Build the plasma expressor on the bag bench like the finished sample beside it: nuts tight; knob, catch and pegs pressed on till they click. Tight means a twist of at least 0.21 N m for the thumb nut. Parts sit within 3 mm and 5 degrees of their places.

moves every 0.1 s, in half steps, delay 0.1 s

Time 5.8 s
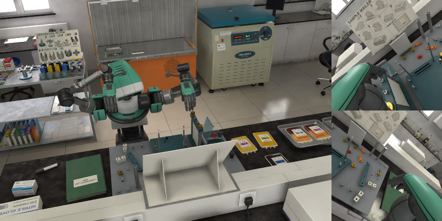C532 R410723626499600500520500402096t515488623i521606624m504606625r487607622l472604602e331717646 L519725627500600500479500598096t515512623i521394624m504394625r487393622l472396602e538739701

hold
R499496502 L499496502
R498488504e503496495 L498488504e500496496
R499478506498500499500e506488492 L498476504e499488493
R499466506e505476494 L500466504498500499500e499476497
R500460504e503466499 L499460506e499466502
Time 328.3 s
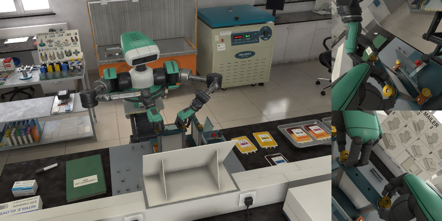C532 R479743586499600501558501418026t515527624i524567625m507567625r491540558l478540553e381699607 L516742595501600501598499519025t515473624i524433625m506433625r490459558l478460553e568708668

R496498498500386500500m500499500 L498500499500386500500m500501500
R499500497501388498500t499500500 L498498499499388502500e515484553
R499500497501388498500 L500498500499390502500
R501500498501388498500 L500498500500390500500i500501500
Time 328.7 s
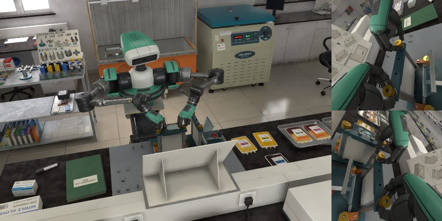C532 R478742586499600500598501482025t514527624i524567625m507567625r491540558l478540553e374706608 L515742595500600502557499582025t515473624i524433625m506433625r490459558l478460553e574707682

R502498501501386498500e566524485 L498500499500386500500
R502500501500382500500 L498500499500382500500
R500500500500404500500t501500500i500499500r500500508l501499507 L500498500498404499500r500501508l500501506e480480447
R502500501500446500500t501506499i500498500m500499500l501499506 L501498498499446497500t500494499i500501500m500502500r500501507
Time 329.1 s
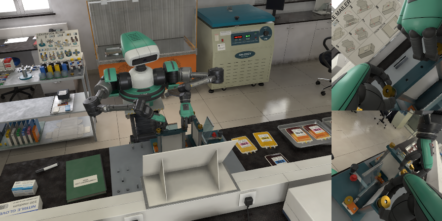C532 R478742586499600500583501556026t514527624i524567625m507567625r491540558l478540553e385711605 L515742595499600501483499598025t515473624i524433625m506433625r490459558l478460553e573704680

R500498500500508500500t502512497i499496499m500496499r499501503l500500503 L500500500501506498500t500489497i499504499m500504498r500500503l500500502
R499500502499568502500t502515496i499495498m499495498r500500497l500500497 L499500502503566499500t501485496i499505499m500506498r500500497l501499497
R499500502500604500500r500500497l501500497e410486512 L502498501500604500500l501499497
R501498503500614500500i499494499m500495499r500500497l501501498 L502498501499616502500i500505499r500500497l501499498
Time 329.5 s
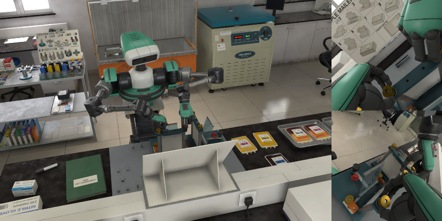C532 R478743585499600500590501543021t514529624i523566624m506565624r490540562l479539556e387712605 L515742595500600502497498600021t516471624i523435625m506435624r491460562l479460556e572703678

R501498503498614499500r500500497l501501498 L503498499499614502500t500488497r499500497l500499498
R501498503498612499500m500495499l500500498 L501498498499612502500m500506498
R499498502499610497500r500501497l500500498 L501498498498612504500r500499497l500500498
R500500500500616500500e513476498 L500498500498616504500e482506443
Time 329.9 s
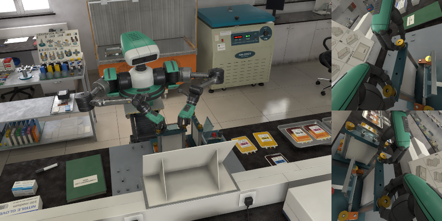C532 R478742586499600500595501468021t514529624i523566625m506565625r490540559l479540554e374705608 L515742595501600502568498574021t516471624i524435625m506435624r490460559l478459554e574706682

R502500501500622500500 L500498500499622502500r500499498l500499498
R502500501497628501500m500495498r499501498l500501499 L500498500499628502500
R501498498497626501500e593460490 L500498500501626503500
R501498498497590501500 L500498500501590503500t499488497r500499499l500500499
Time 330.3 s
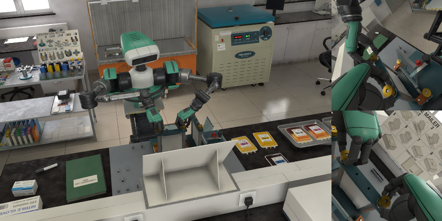C532 R478743586500600501541501409021t514529624i523566625m506565624r490542557l479541552e380700607 L516742594500600501600500499021t516471624i524435625m506435625r490459557l478458552e569708669

R501498498497542501500r500502499l500501499 L499498502500542500500
hold
R500498500499502502500
hold
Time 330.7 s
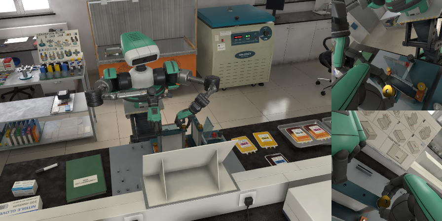C532 R478743586501600500513500401021t514529624i523565625m506565624r490543556l478542551e389697606 L516742594500600501595500470021t515471624i524435625m506435625r490458556l478458551e563709659

hold
Rt502508498i500497499m500497499 Lt500493498i499503499m500503499
R500498500500492500500t500501500i500499500m500499500 L500498500500494500500t500499500i500501500m500501500
R500498500500452500500t500499500i500501500m500501500e460504504 L500498500501452498500t500501500i500499500m500499500e524494537
R500500500500408500500t500499500i500502500m500502500 L500500500501406498500t500501500i500498500m500498500
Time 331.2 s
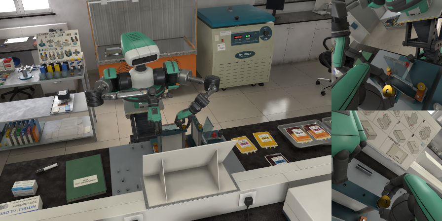C532 R478743586500600500514500401022t514528624i523565625m506565624r490543556l478542551e389697606 L516741594500600501596500471022t515472624i524435625m506434625r490458556l478458551e563709660

R499500502500384500500 L499500502500382500500t500501500i500498500
R499500502500380500500i500501500e434534511 L499498502500382500500e540490593
R498498499500384500500 L500498500498386499500
R499498497501386498500 L501498498498388499500t500501500r500501502l500501501
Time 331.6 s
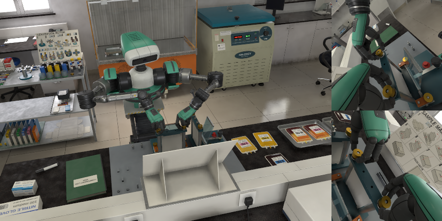C532 R478743586499600500574501433025t514527624i523567625m506567625r490543556l478542551e376701607 L515742595500600502592499540025t514473624i524433625m506433625r490458556l478458551e571707675

R500500500501388498500 L500500500497388501500
R500500500501388498500 L500500500499388502500l501501502
R500500500501388498500 L500498500500388500500r500500503l501501503
R501500498501384498500e580520485 L500500500500384500500r500500504e488478462
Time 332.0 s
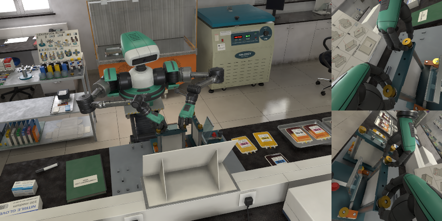C532 R478742586499600500600501503025t514527624i523567625m506567625r490543556l478542551e376709607 L515742595500600501538499592026t514474624i524433625m506433625r490459558l478459552e574705684

R500500500500390500500t501500500i500498500m500498500r500497510l501497509 L499498497498390499500t501497500i500502500m500503500r500501508l501501507
R502498501500428500500t501503499i500499500m500500501 L501498498498428499500i500501500m500501500r500501506l500501505
R502498501500480500500t501509498i500497499m500498499r500498506l501499505 L500498500501480498500t501492498i499503499m500503499r500500502l500500502
R500500500499546502500t501514497i500496499m500496499r500501498l500501498 L499500502503544499500t502487497i499505499m500504499r500500497l500500497
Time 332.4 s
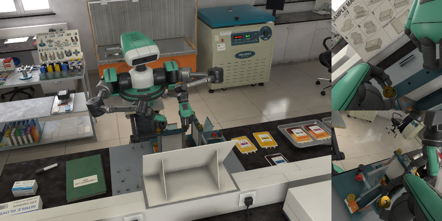C532 R478742586500600500575500566025t515526624i523566625m506566625r490541563l479539558e391712604 L516742594499600500471500596025t514474625i524434625m506434625r490460565l479461558e571702676

R499500502499594502500t501514497i500496499m500495498r500500497l501500497e418488509 L499500502502592501500t502485496i499505499m500504498l501499497
R499500502500614500500i499495499r500500497l501500498 L502500501500614500500i500505499m500505498r500500497
R501498503498612499500t502513497i499494499m500495499r500500497l501501498 L502498501499614502500r500500497l501499498
R502500501498610499500t503513497l500500498 L501500498499612502500i499506498m500506498l500500498
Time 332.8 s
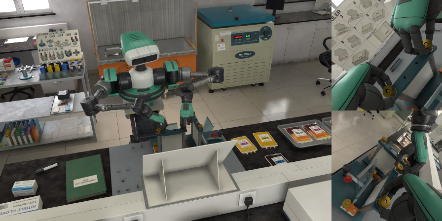C532 R478742585499600500597501522021t514529624i524565625m506565624r490541562l479539556e379710606 L515742595500600502519498598021t515471624i523435625m506435624r491460562l479460556e574704683

R502500501498610499500m500495498r500501497l500500498e472454510 L501498498499612502500t500488497r500500497l500500498e494506477
R499500502500614500500r500501497l500500498e496468503 L500498500497614501500r499500497l500500498
R500500500500620500500 L500498500499620502500
R502500501500626500500 L500498500499626502500
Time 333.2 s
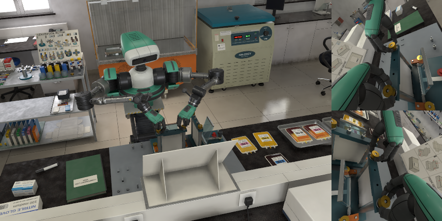C532 R478743586499600501586501449021t514529624i524565625m506565625r490541558l479540553e373703608 L515742595500600502582499557021t516471624i523435625m506435624r490460559l479460553e573706679

R503500499497628501500m500494498r499501499l500501499 L500498500499628502500r500499498l500499499e452504401
R501500498497608501500t502507498i499496499m500497499r500501499e585466492 L499498502500606500500t500493498i500503499m500503499r500499499
R501498498496562503500t500501500i500499500m500499500r500500501l500500501 L499498502500562500500t500499500i500501500m500501500r500500501l500500501
R500500500499500502500t501500500i500501500m500501500r500499501l500499501 L499498502501500498500t500501500i500499500m500499500r500501501l500501501
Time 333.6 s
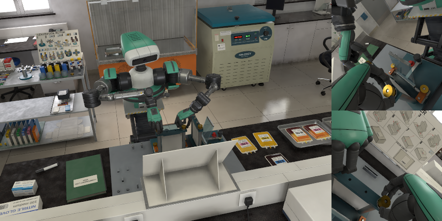C532 R478743586501600501522501402021t514529624i524565625m506565624r490542557l478541552e386697606 L516742594499600501598501480021t516471624i523435625m506435624r490459557l478459552e565707662

R500500500499436502500t501500500i500503500m500502500 L499500502501436498500t500501500i500498500m500498500
R499500502500394500500t501500500m500503500 L501500503501394498500
R497500501500380500500m500502500e419530512 L501500503501380498500e544492593
R498498499498382499500 L499498502500382500500
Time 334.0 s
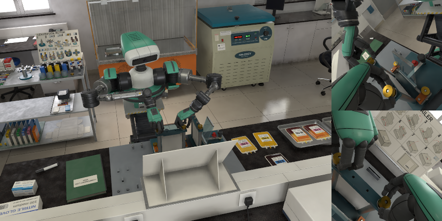C532 R479743586500600501549501413025t515527625i524567625m506567624r490541558l478540553e381699606 L516742594500600501600500508025t515473624i524433625m506433625r490460558l478460553e568708668

R499498497498386499500 L500498500500386500500m500501500
R499500497500388500500t500499500m500499500r500500502l501500502 L500500500500388500500t500501500i500501500m501500500r500500502l501500502
R499500497501388498500 L500500500500390500500m501500500
R501500498501388498500 L498500499498390499500m500499500e502480510
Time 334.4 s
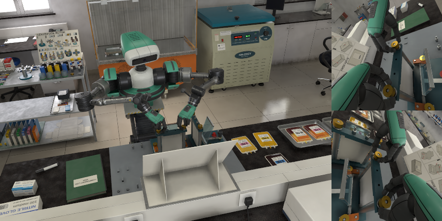C532 R478743586499600500596501473026t515527625i524568625m506568624r490541558l478540553e374706608 L516742595500600502564499577025t516473624i524433625m506433625r490460558l478460553e574706682

R500500500501386498500r500500502l500500502 L498500499500386500500t500501500m499500500
R500498500500384500500t500499500 L500498500500382500500
R502500501500404500500t501501500i500499500m500500501r500499506l500499505 L500498500500404500500t500499500i500500501m500500501r500500506l500501505
R502500501500446500500t501506499m500499500r500499504l501499503 L500498500499446497500t500494499i500501500m501501500r500500505l500501504
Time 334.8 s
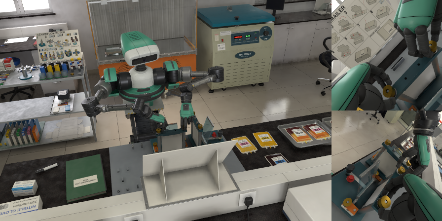C532 R478742585499600500588501548027t515526624i524568625m506567624r490541561l478540556e385712605 L515742595499600501492498600026t515474624i524434625m506433625r490460560l479460555e573702680

R500500500500508500500t501511497i500496499m500497499r500500501l501500500e491494500 L500498500501506498500t501488497i499504499m500504498r500499501l500500501
R497498501499568502500t501515496i499494499m500495498r500500497l501500497e436490505 L499500502501566498500t501485496i499506498m500506497r500500497l501499497
R499498502499604502500t501514496 L500498500500604500500r500500497
R501498503498614499500i499495499m500495499r500500497l501500498 L502498501499616502500m500504499r500500497l501499498
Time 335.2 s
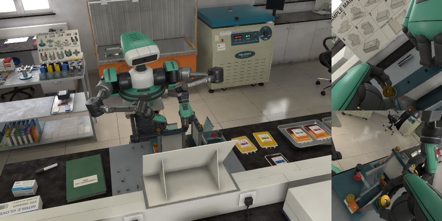C532 R478743585499600500586501552022t514529624i524566625m506566624r490541563l479539557e387712605 L515743595500600502487498599022t516472624i523435625m506435624r490460563l479460557e572702679

R501498503499614497500t503513497i499494499r500500497l501501498e435464516 L502498501499614502500r500500497l500500498
R501498503499612497500l500501498 L501498498498612504500t500488497l500500498
R502498501498612499500r500501497l500500498 L501498498498612504500m500505499r500499497l500500498
R502500501500616500500m499494498l500500498e514478498 L501498498499616502500e485506443
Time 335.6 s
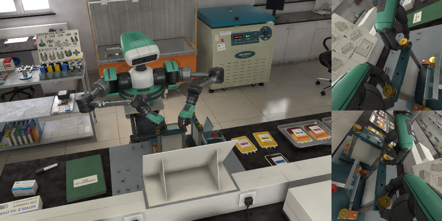C532 R478743586499600501597501477021t514530624i523566625m507566625r490540560l479540554e373706608 L515742595500600502560498580021t516471624i523435625m506434624r490460559l479460554e574705683

R502498501500622500500 L500498500499622502500l500499498
R501498498498626499500t504513496r499501498l500501498 L500498500499628502500i499506499r499499498
R501498498497626501500e590464488 L500498500499626502500e448504401
R502498501497590501500 L499498502499590502500
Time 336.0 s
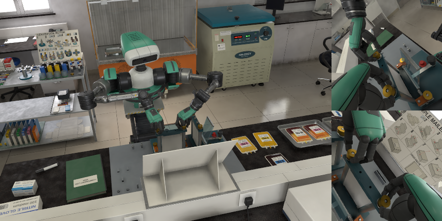C532 R478743586500600502551501414021t514529624i523566625m506565625r490541557l479540552e380701606 L516742594500600501600500510021t516471624i523434625m506434625r490459557l478459552e569707669

R500496500497544501500m500496498r500501499l500501499e543478500 L497498501500542500500t499488497r500498499l500499499
L499498502
hold
R501498498
